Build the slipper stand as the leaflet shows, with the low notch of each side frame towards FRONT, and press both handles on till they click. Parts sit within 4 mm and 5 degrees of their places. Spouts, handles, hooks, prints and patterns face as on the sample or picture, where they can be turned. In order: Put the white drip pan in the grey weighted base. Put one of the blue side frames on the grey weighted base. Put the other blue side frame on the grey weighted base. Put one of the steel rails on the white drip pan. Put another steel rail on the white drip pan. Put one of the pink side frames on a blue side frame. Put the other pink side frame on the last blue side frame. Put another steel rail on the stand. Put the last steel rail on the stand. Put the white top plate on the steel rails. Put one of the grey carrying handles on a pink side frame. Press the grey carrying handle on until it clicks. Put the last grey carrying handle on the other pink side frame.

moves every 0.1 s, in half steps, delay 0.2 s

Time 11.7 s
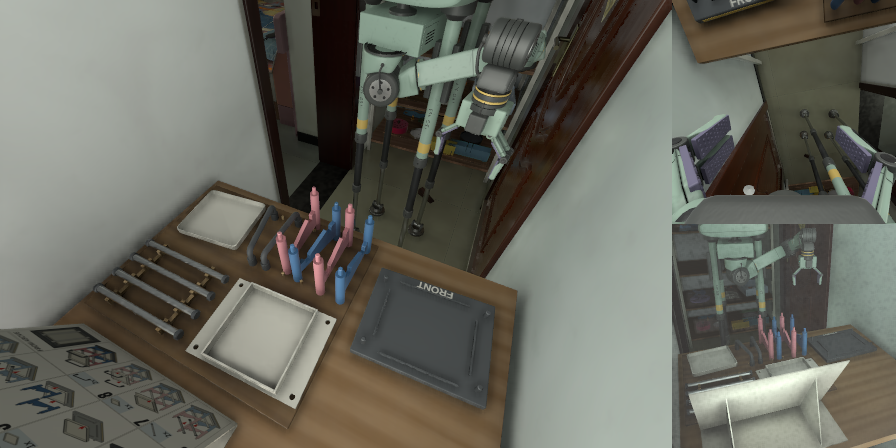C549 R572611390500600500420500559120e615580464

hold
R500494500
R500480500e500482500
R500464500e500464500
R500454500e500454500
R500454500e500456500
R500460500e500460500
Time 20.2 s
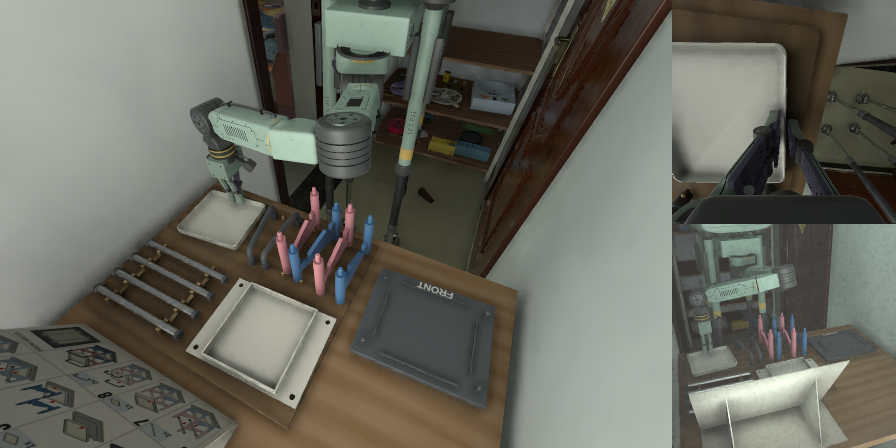C549 R427656410500600500533500594005e503580362

hold
hold
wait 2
R501486498
R501470498e507478504
R504446497e513470504
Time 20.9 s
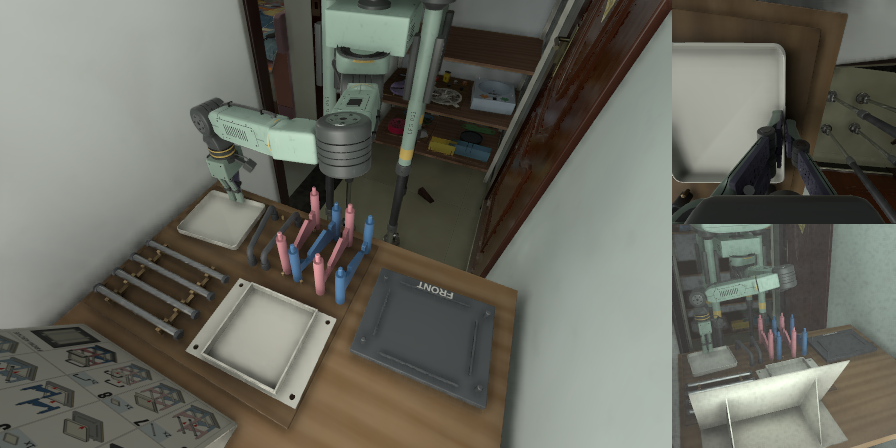C549 R427656410500600500533500594003e503580362

R509424496e521462506
R520408487e537458507
R530402479e552458508
R546406471e567464509
R558418464e576476509
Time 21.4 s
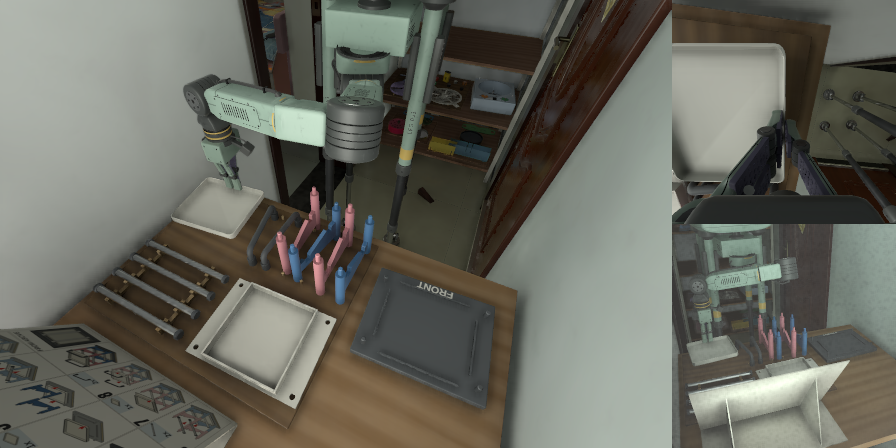C549 R429640408500600500533500594003e508572364

R571430457e591486510
R578442452500502500500e596496514
R584454448e601508517
R590462445499502497500e604514521
R593472444e601520526
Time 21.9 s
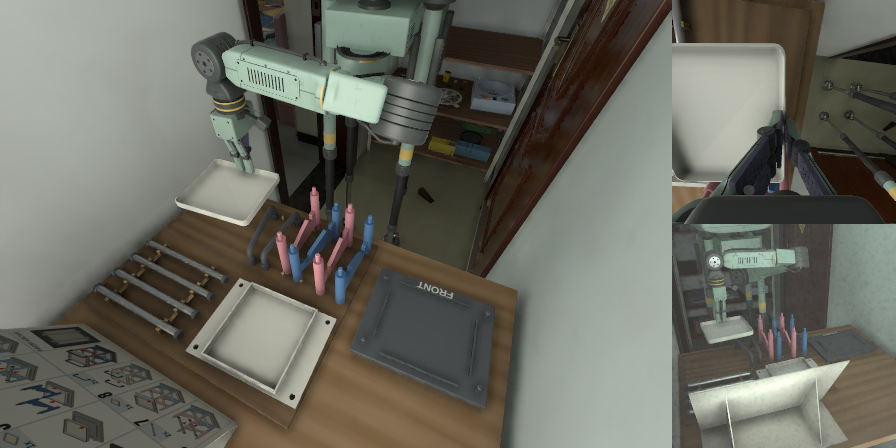C549 R448617397499600500534500594003e536568367

R593478444e599520534
R594486442e602502551
R595490440498502499500e600498559
R594494442e596492568
R596498443498502499500e586498570
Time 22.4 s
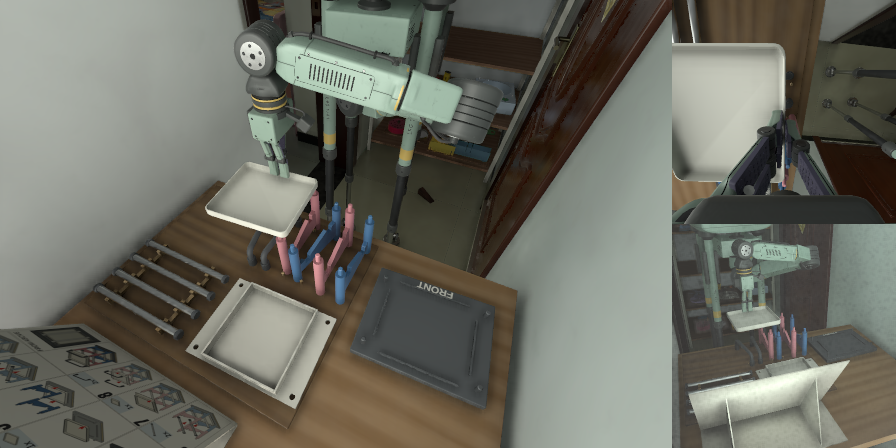C549 R473611382500600500535500594003e563571379

R593500444e573492572
R594502442e565502566
R594504442498502499500e555502563
R593510444e547500562
R594512442e541512552
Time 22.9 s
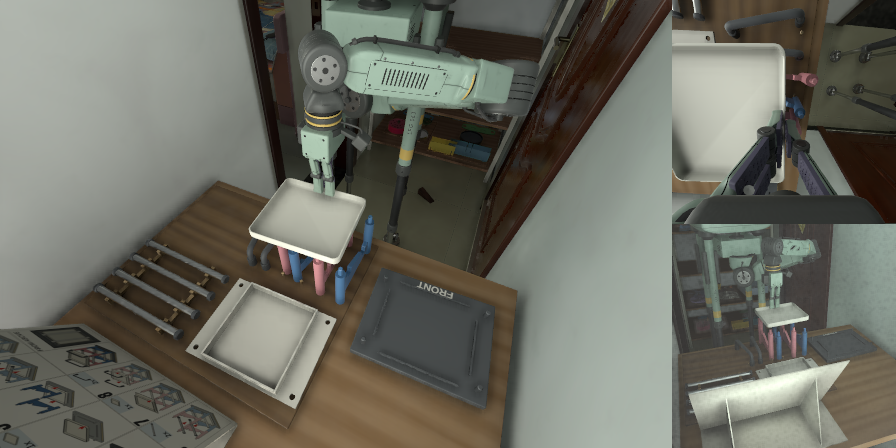C549 R496610368499600500536500593003e580571394

R591514443498502499500e532504547
R592520441e529494550
R590522445e523506538
R590528445e521526524
R585538446e519534516
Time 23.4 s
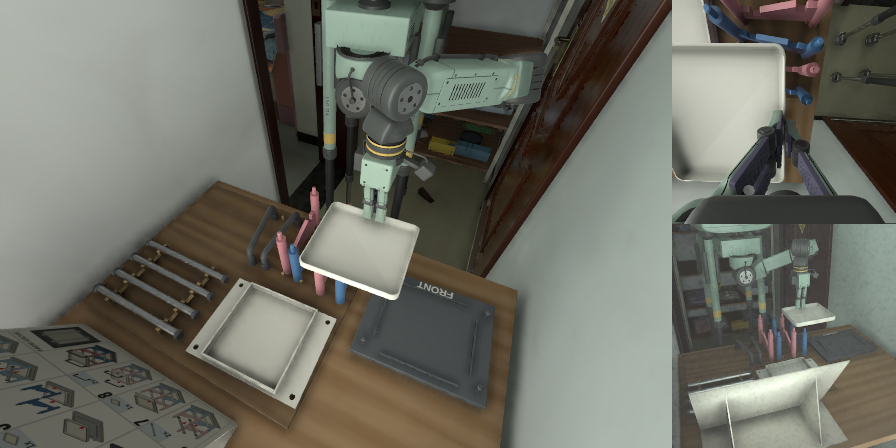C549 R521614353499600500538500593003e591572408

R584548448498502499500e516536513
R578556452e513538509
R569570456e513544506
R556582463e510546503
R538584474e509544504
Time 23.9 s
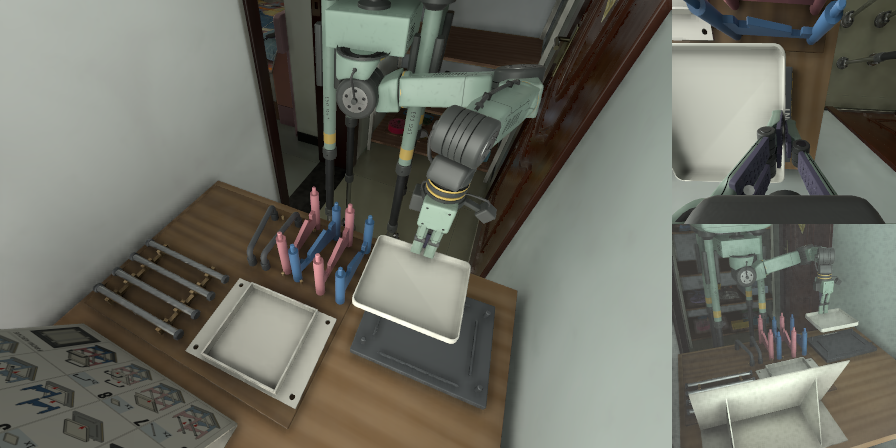C549 R547627338499600500539501592003e596583413

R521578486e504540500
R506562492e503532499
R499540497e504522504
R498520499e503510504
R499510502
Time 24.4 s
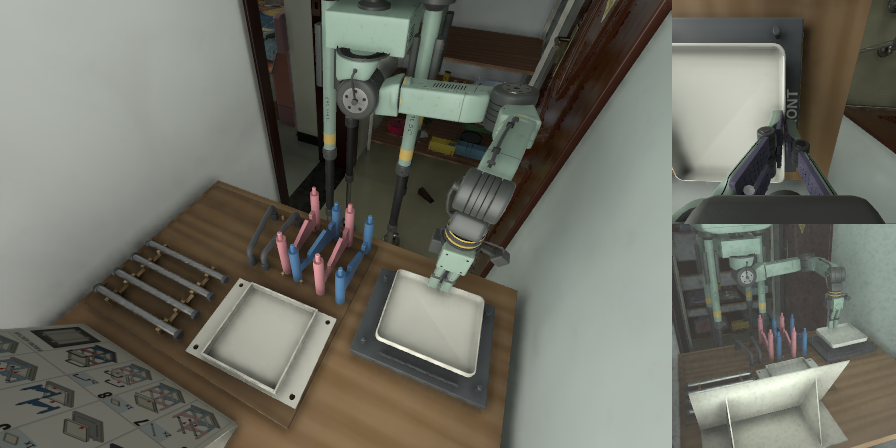C549 R555646333500600500539501592003e597591413

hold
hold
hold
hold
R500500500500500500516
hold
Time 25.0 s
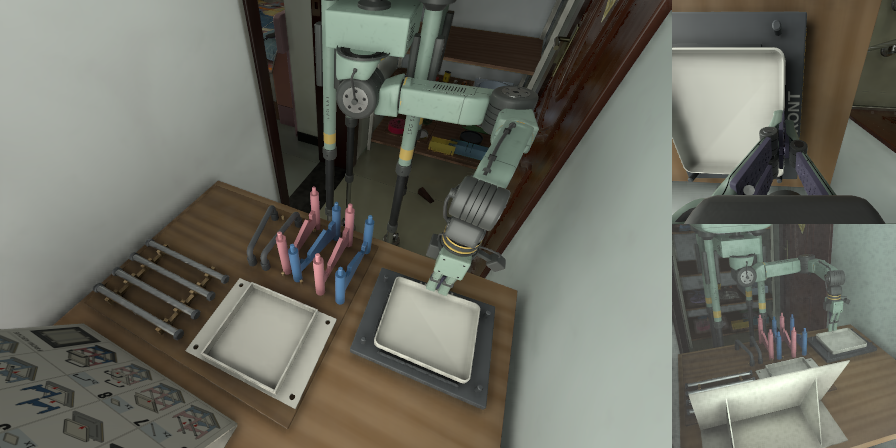C549 R554649333500600499539501592000e597593413

hold
hold
hold
hold
R500502500
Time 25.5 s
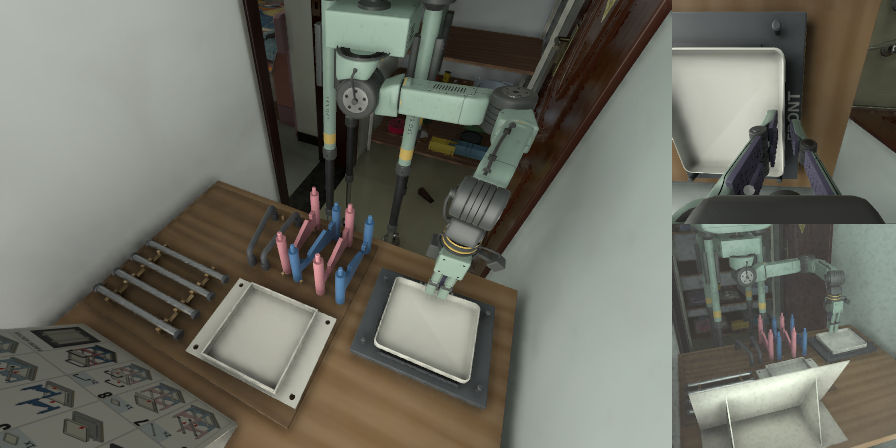C549 R554649333500600499539501592016e597593413

R501508498505500498500
R502514496
R501514498504500500500
R502514501503500499500
hold
hold
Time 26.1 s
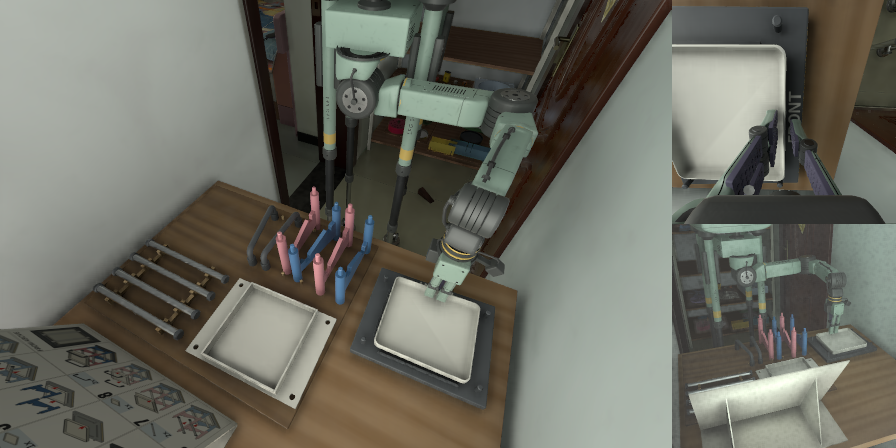C549 R555651333500600502539498592016e596593411

R500500500500500500484
hold
hold
hold
hold
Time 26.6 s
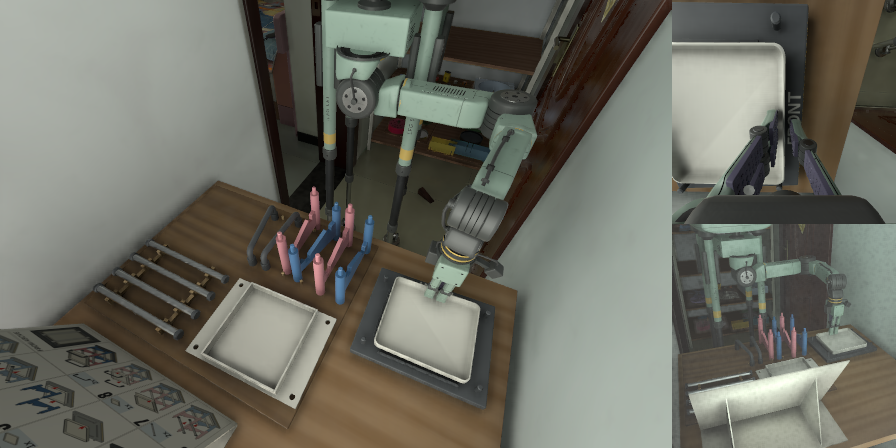C549 R555652333501600503539497592013e596594411

hold
hold
hold
R499496497497500501500
R497494496495500502500
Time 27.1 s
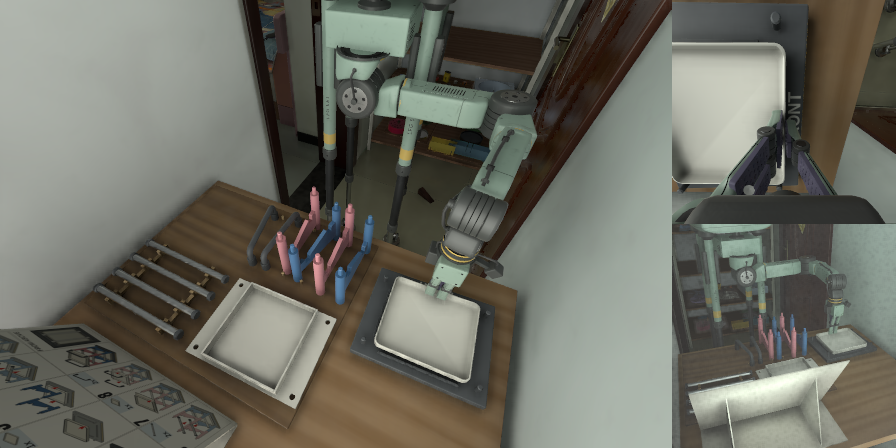C549 R555652333501600503539497592003e596594411

R496494498
R498494499495500502500
hold
hold
R498498499
